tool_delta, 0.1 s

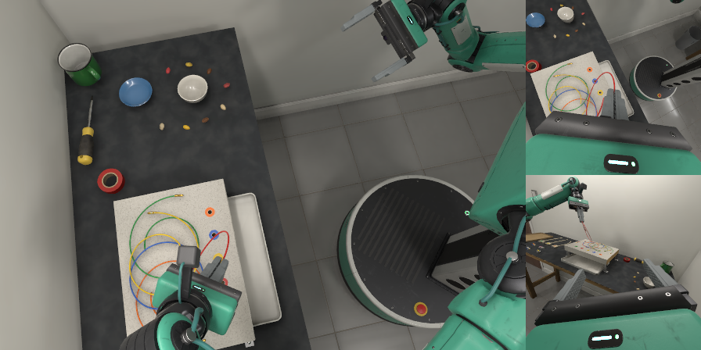R 204 672 496, -83 7 -55, -54 -34 77, 110. L -72 653 64, 21 81 54, 93 0 -37, 1. Camera 1746, 0 95 32, 100 0 0

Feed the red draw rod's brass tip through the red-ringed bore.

R500500500500500500500 L538527521492491513499
